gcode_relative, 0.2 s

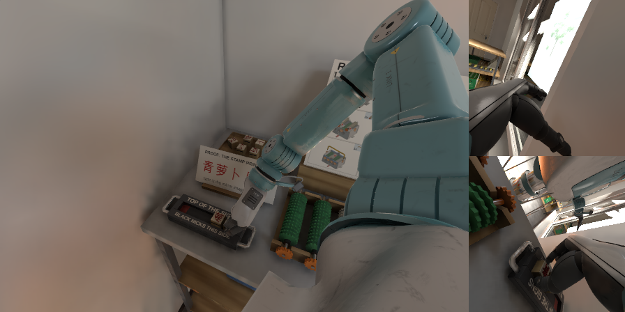R 319 -307 47, 44 11 -89, -24 97 0, 16, tips 15 24 125, 15 67 126, 7 45 62. L 345 297 83, 92 16 -35, 12 -98 -16, 96, tips 15 12 123, 21 -106 124, 4 -106 125. Base. Head -50 41. Camera 110 -65 548, 48 -59 -65, -77 -64 0

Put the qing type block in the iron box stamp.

T1 G91 G1 X0.0 Y0.0 Z2.2 A0.0 B0.0 C0.0 S18.3
T1 M100 (thumb) -0.1 -2.2 0.2
T1 M100 (index) 0.0 1.9 0.3
